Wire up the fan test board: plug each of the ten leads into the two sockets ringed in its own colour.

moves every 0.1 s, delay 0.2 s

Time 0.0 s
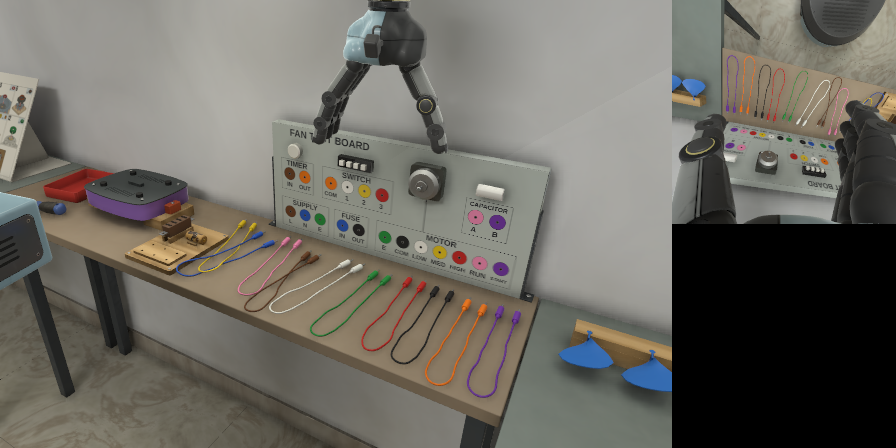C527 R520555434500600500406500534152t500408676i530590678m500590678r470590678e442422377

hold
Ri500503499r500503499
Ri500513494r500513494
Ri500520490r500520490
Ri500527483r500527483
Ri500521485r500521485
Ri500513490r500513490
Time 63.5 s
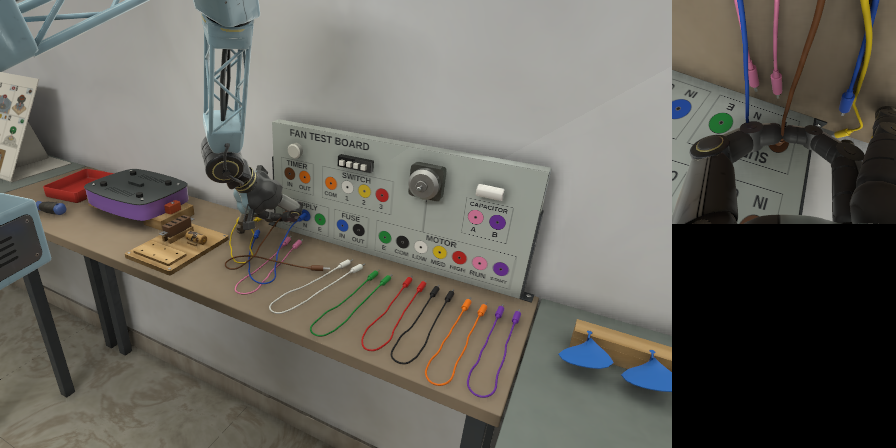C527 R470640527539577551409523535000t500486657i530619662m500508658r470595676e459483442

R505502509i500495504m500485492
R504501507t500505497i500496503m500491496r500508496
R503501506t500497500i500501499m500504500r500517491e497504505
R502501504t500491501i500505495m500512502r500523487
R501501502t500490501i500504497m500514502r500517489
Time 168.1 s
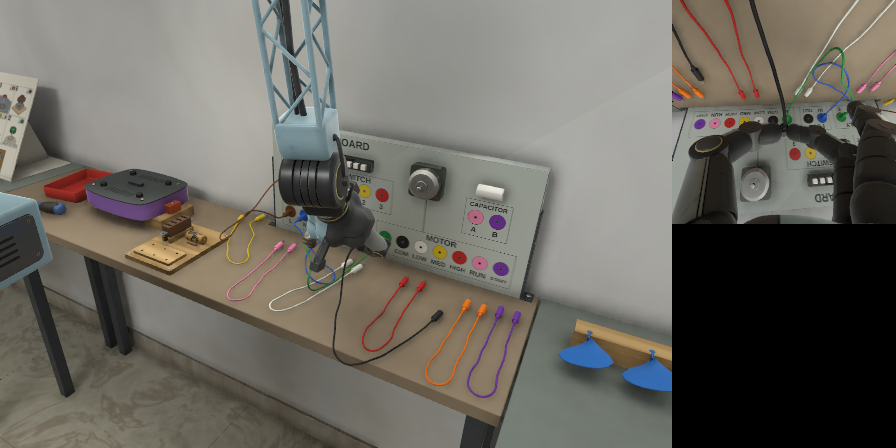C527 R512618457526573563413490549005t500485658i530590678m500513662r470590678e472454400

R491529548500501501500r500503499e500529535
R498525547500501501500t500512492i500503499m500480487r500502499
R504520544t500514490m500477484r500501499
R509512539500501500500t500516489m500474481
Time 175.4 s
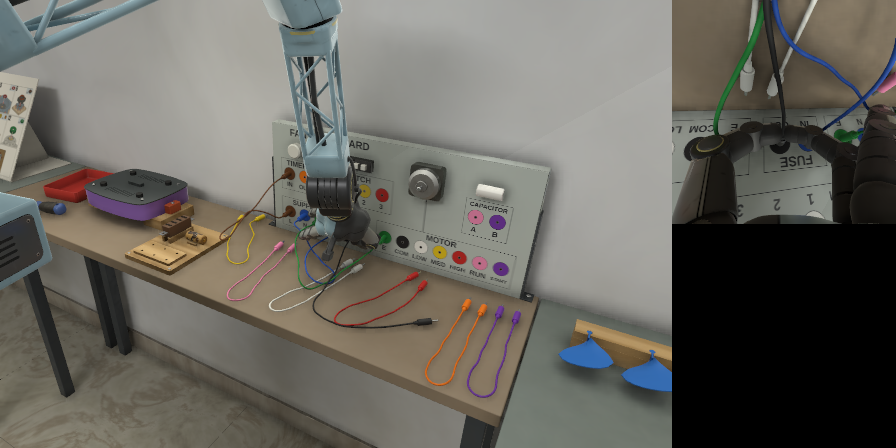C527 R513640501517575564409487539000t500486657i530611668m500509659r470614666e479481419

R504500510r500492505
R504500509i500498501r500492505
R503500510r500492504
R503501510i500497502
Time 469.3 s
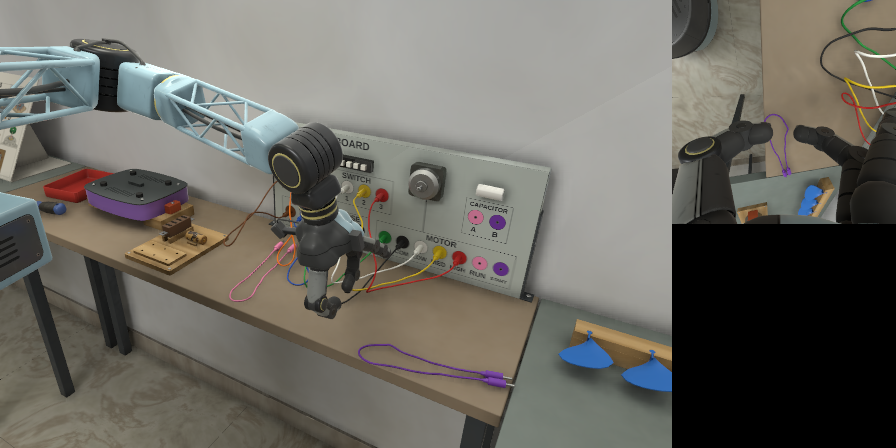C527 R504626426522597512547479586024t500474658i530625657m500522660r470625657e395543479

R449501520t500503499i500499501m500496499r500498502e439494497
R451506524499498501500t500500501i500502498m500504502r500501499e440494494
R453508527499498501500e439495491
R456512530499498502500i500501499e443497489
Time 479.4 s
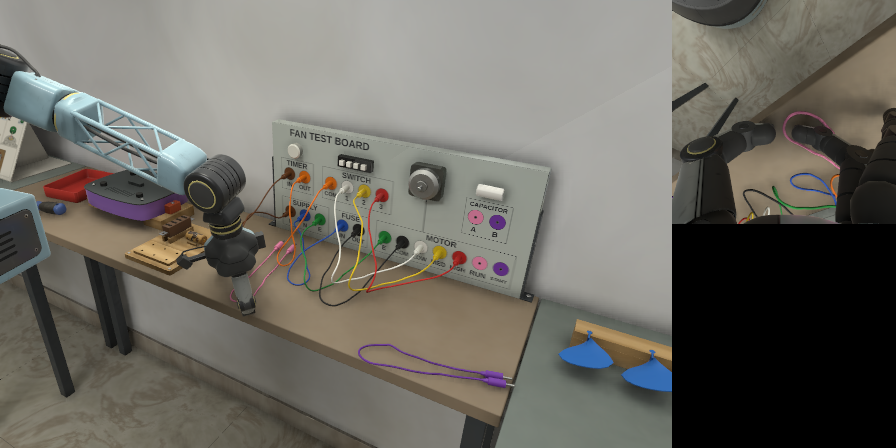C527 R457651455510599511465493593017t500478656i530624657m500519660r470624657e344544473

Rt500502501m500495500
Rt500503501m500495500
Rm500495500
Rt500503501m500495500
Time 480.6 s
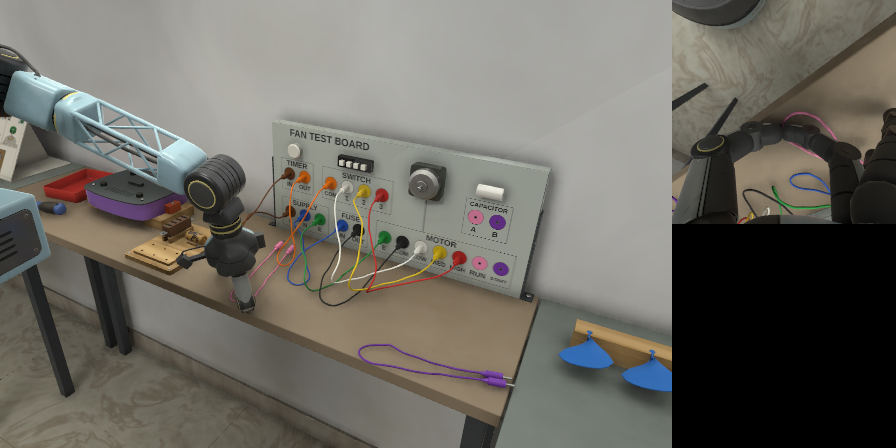C527 R457651455510599512465492593000t500487658i530624657m500506661r470624657e344544473

Rt500517488i500493506m500472477r500493506
R500502500t500519487i500492506m500469475r500492507
R500496500i500492506r500491507
R499490500i500492506r500493505
R498485497t500519487i500492505
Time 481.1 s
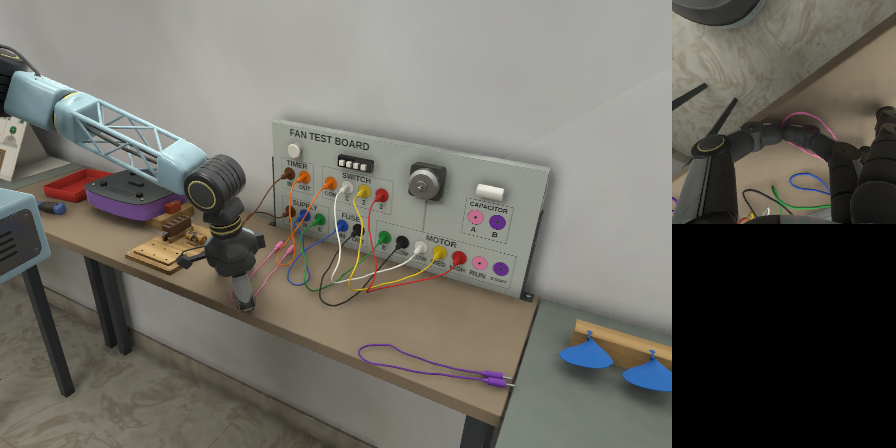C527 R457651455510599512465492593000t500488657i530618662m500506660r470616664e344544473

R497484494499500501500t500517489i500492505m500472479r500496503
R494485489498500501500t500514491i500492505m500477483r500493504e495493499
R493487487497500501500t500511494i500492505m500481488
R492489485497500501500t500510494i500492505m500483488r500496502
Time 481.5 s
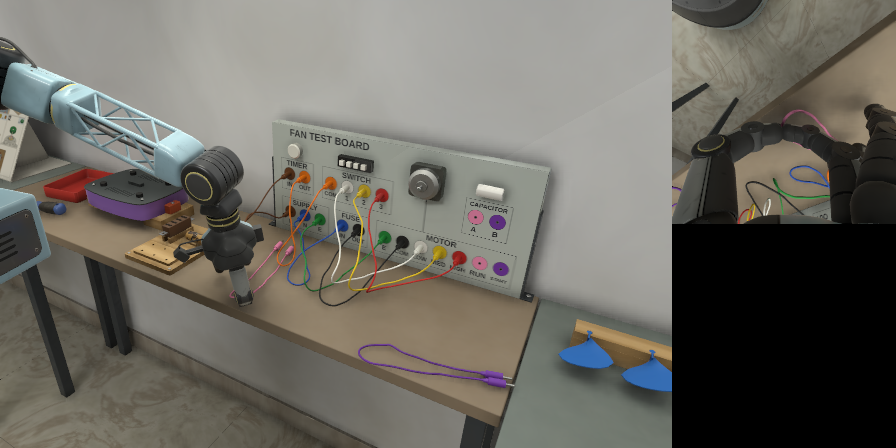C527 R456645453509599511465493593000t500487658i530607670m500505661r470609670e343539473

R493490487i500491504r500496502
R496494492499500501500i500494503r500496502
R498498497
Ri500498501r500497501
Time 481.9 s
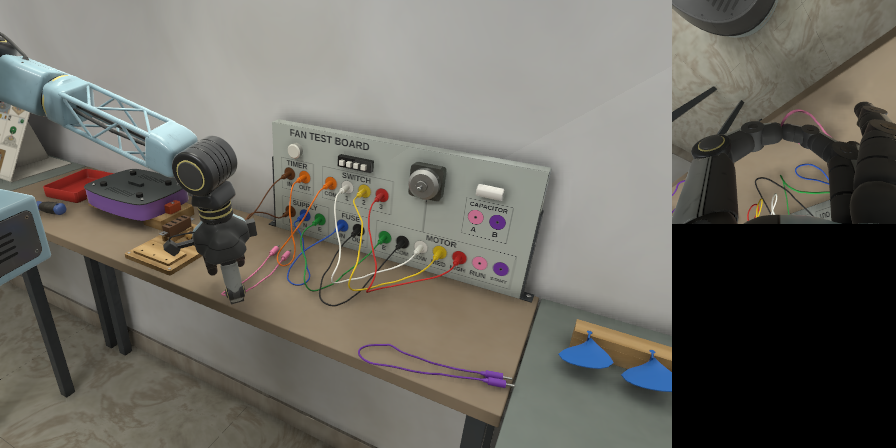C527 R453641448508599508465495593000t500487658i530598675m500505662r470603673e341538473

Ri500499500
Rr500498501
R499493499498499500500r500497501
R498482498496499500500e493493497
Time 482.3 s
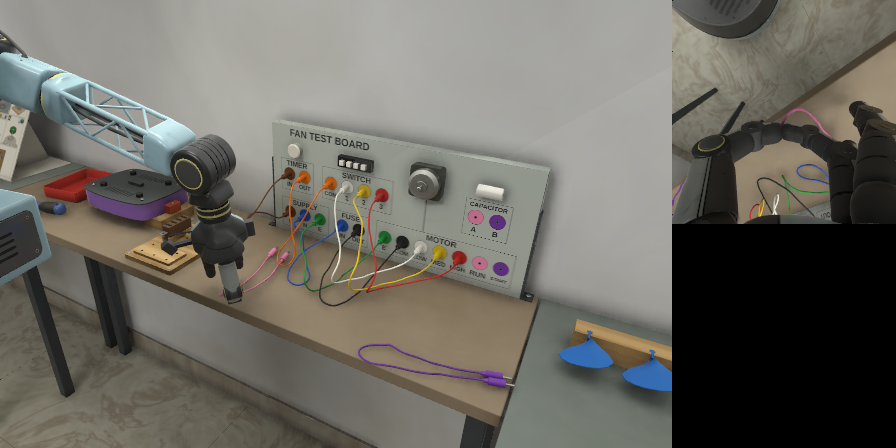C527 R453640447508599508465495594000t500487658i530594677m500505662r470598675e341537473

R496472498494498501500e490487497
R496469497494498501500r500499500
R496468499494497500500t500511493m500481487
R497465500495497499500t500513492m500478485
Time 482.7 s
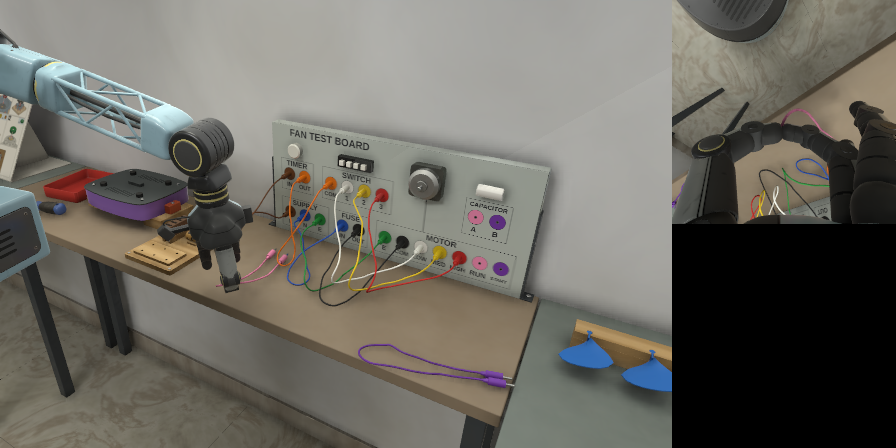C527 R452633447507600502463500593000t500487658i530594676m500505662r470595676e339534472

R498466502496496499500t500515490m500476481e489483495
R499466504497495500500t500517489m500473479e490485496
R499467506499495499500t500519487m500471476e491484495
R500467507500494499500t500521486m500468473e492482495
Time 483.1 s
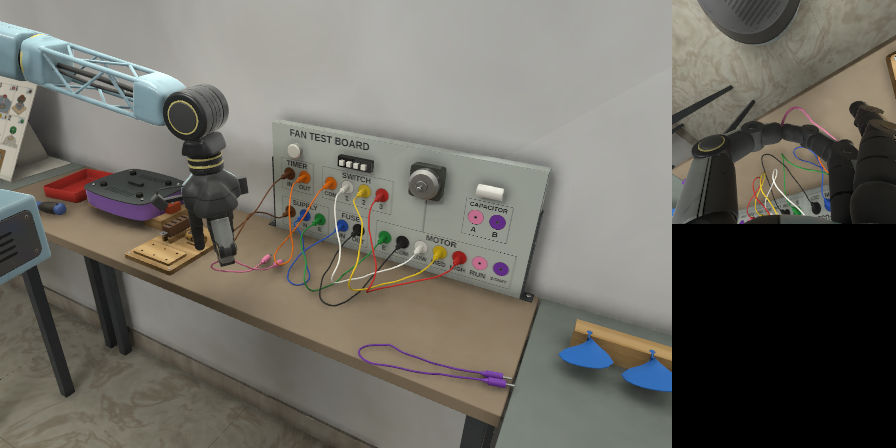C527 R451619447508600497458506591000t500487658i530594676m500505662r470594676e334525470

R500468508501493499500e493481495
R501468510501492499500e495483496
R501469511502492499500
R502473511502492499500t500517488i500498501m500472477r500498501
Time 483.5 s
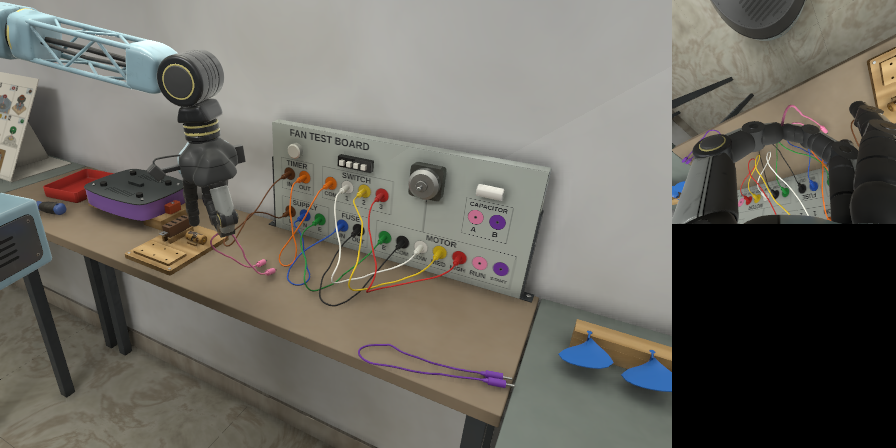C527 R451603451510599499449506586000t500488659i530594676m500505662r470594676e330516468

R502476512503492499500t500514490i500494502m500476482r500494503
R501476512503491499500t500511493m500481487e498486496
R501477512503491500500i500499501m500482488r500499501
R501479512503491500500i500502499r500502499
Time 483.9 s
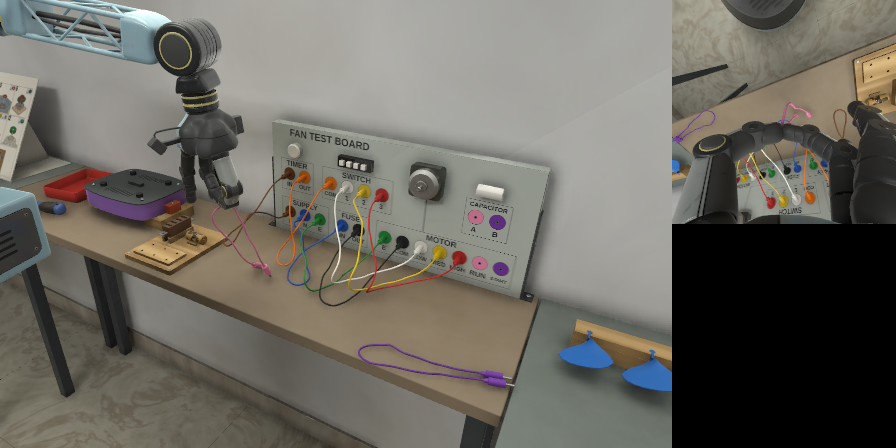C527 R451593455511599504439504579000t500488659i530590678m500506662r470590678e329509466

R503479513503490500500t500513492i500504499m500479485r500504498
R502480513503490500500t500512492i500502499m500480486r500502499
R502479514504490500500r500502499
R502480514504490500500t500511493m500482487e504484497
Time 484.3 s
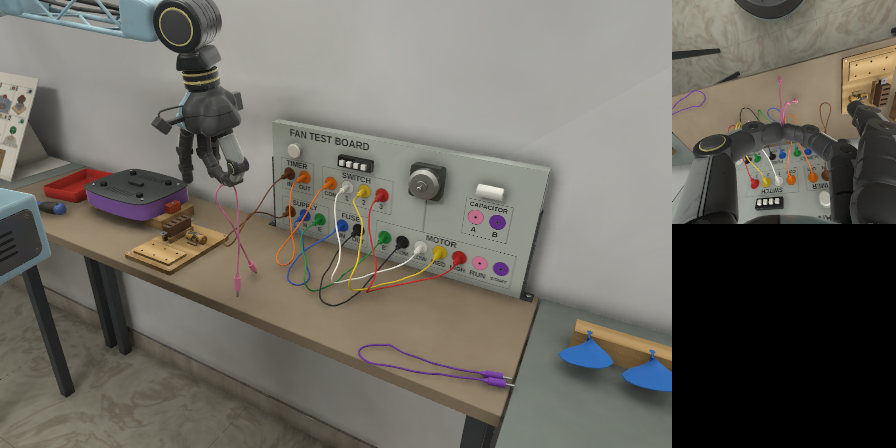C527 R452584461510599509429501570000t500488659i530593677m500505662r470592677e330502465

R502480513503490500500i500501500m500481486e504485497
R502482513503491500500e505487498
R501486509502494501500r500501500
R501494503m500482487
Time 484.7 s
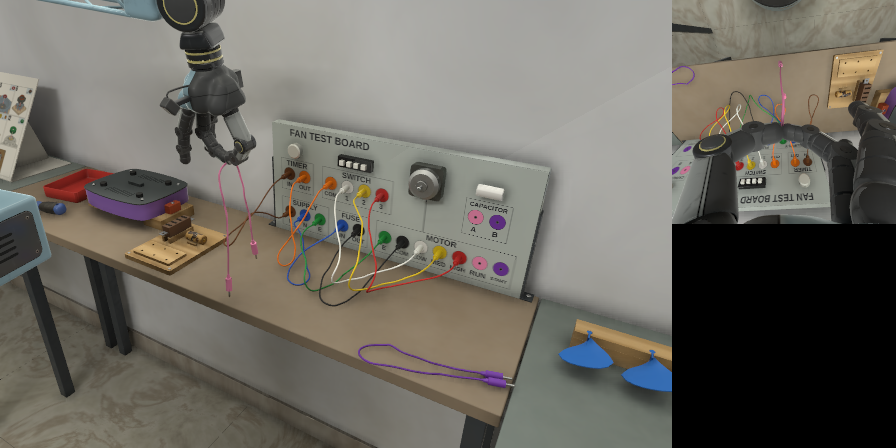C527 R452577466509599514421498561000t500488659i530594677m500505662r470593677e331497464

hold
R500500500501500500500
Ri500501499
hold
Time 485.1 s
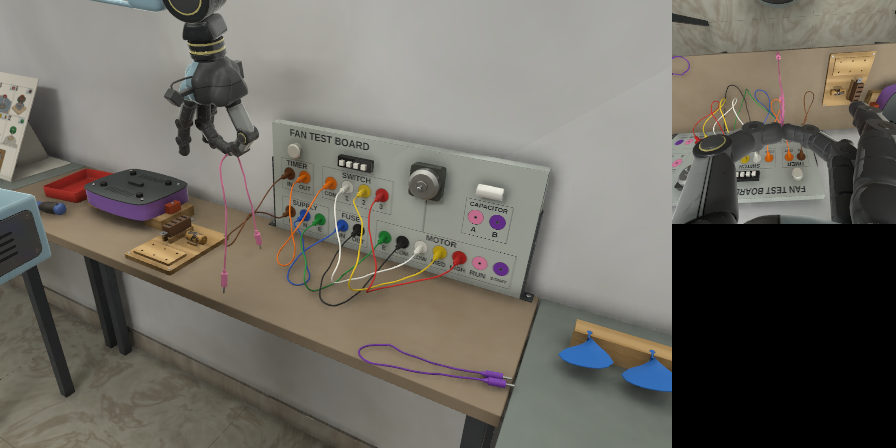C527 R452574468507598516418497558000t500488659i530594677m500506662r470594677e332494464

hold
hold
R500500500
hold
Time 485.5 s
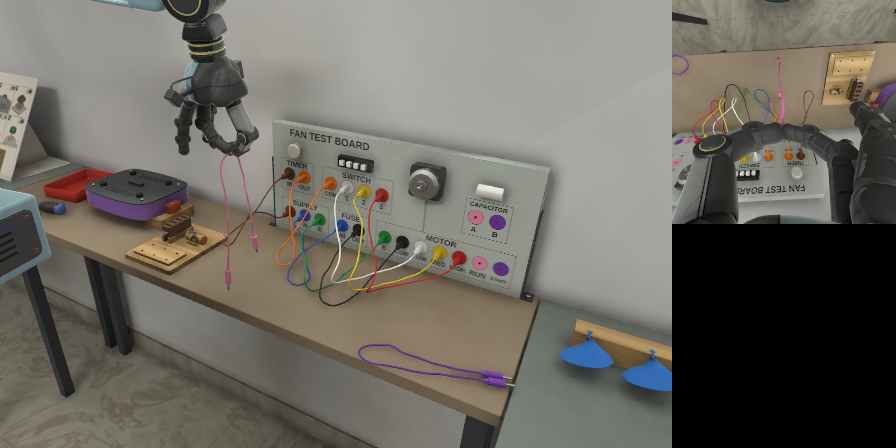C527 R452574468507598517418496558000t500488659i530595676m500506662r470594677e332494464

hold
hold
hold
hold
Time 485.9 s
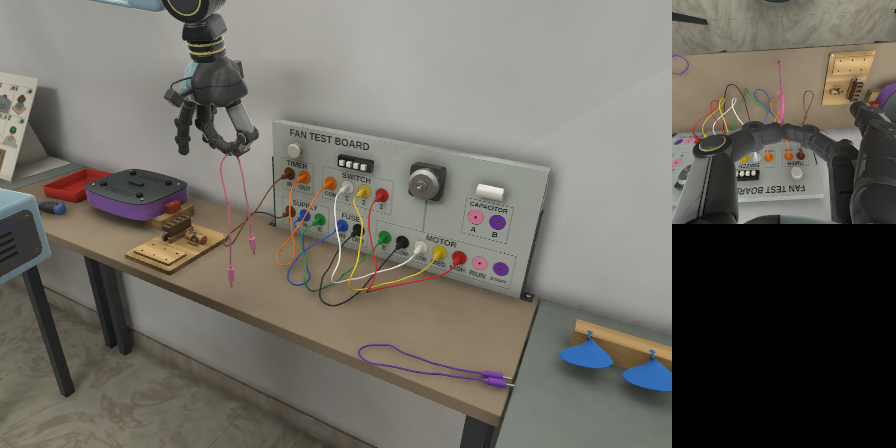C527 R452574468507598517418496558000t500488659i530595676m500506662r470594677e332494464

hold
hold
hold
hold
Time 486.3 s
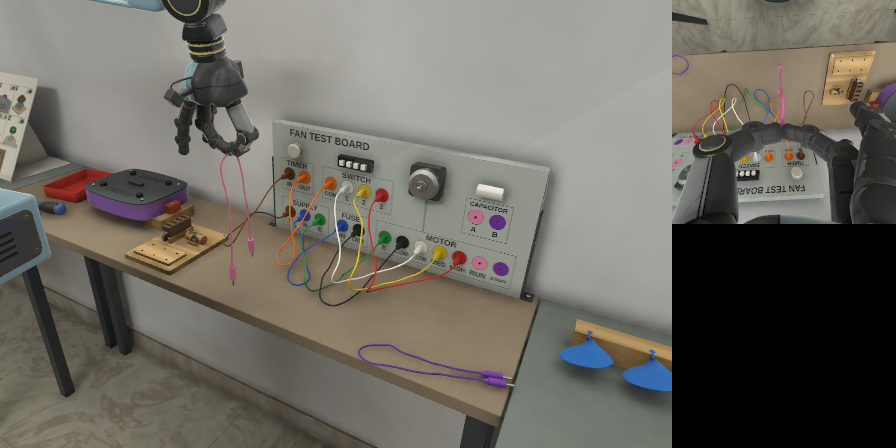C527 R452574468507598517418496558000t500488659i530595676m500506662r470594677e332494464

hold
hold
hold
hold
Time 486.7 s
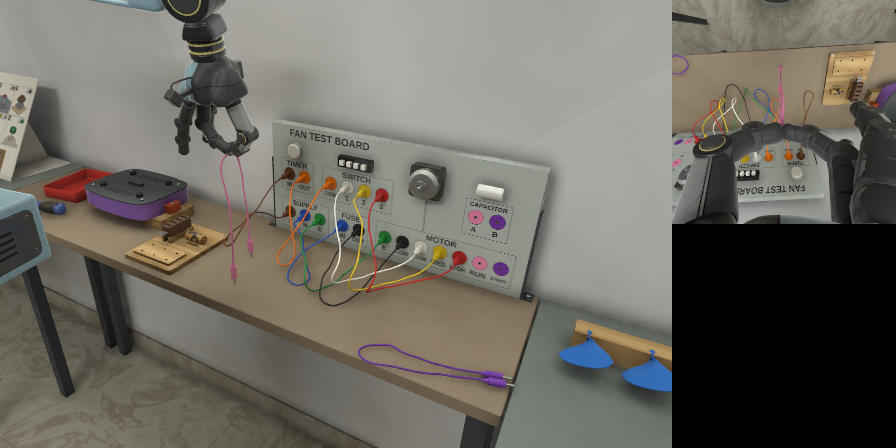C527 R452574468507598517418496558000t500488659i530595676m500506662r470594677e332494464

hold
hold
hold
hold
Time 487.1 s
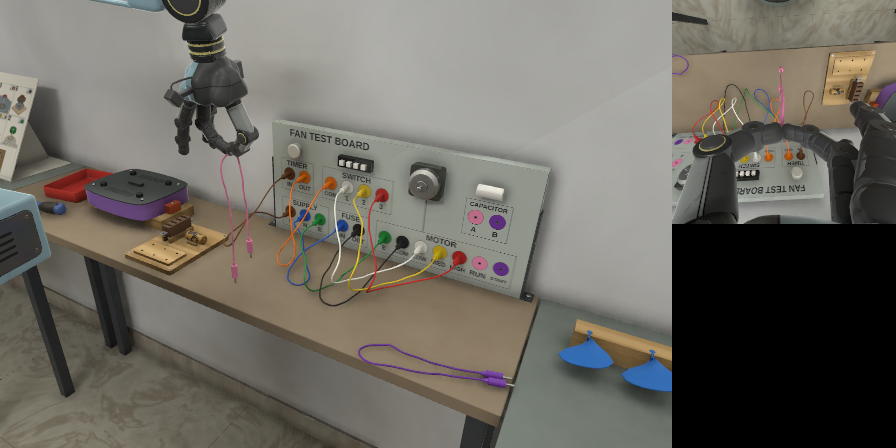C527 R452574468507598517418496558000t500488659i530595676m500506662r470594677e332494464

hold
hold
hold
R496503501500499500500
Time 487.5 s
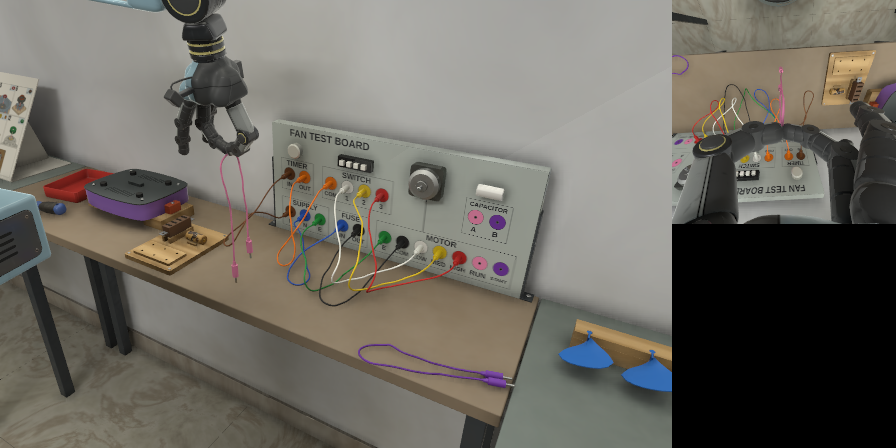C527 R452574468507598517418496558000t500488659i530595676m500506662r470594677e332494464

R492507501500498500500
R493511500501497501500
R497513498
R505515496501499501500
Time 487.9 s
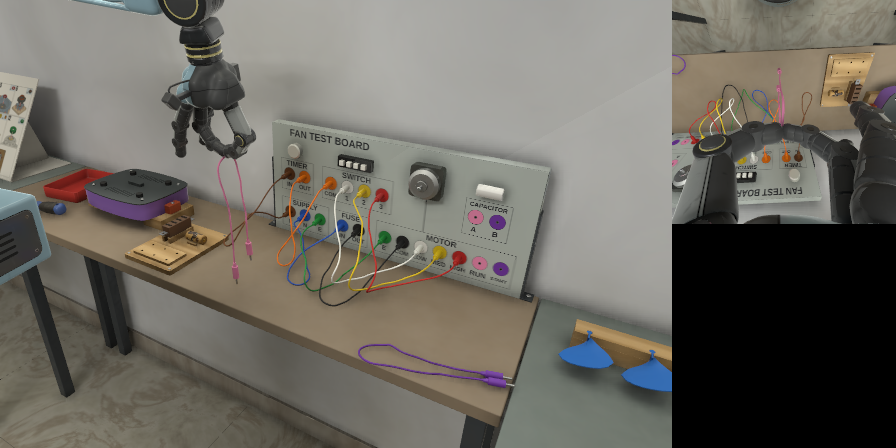C527 R450576468507598517417496556000t500488659i530595676m500506662r470594677e331494463

R509515493e515508508
R514517491500500502500e522508512
R518519489500500502500e527508513
R520521489499500502500e531508513
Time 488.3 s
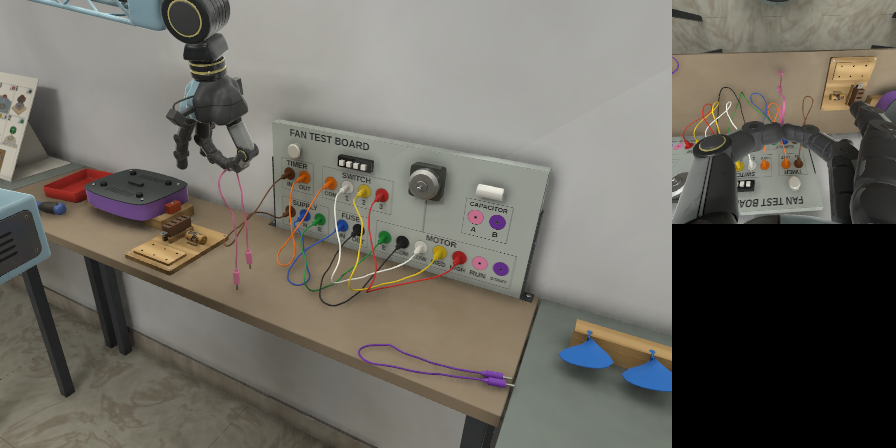C527 R452582466505598518417494555000t500488659i530595676m500506662r470594677e334496465

R521521488499500502500e531510513
R522523487499500502500e533512513
R524525485e533515513
R525527485
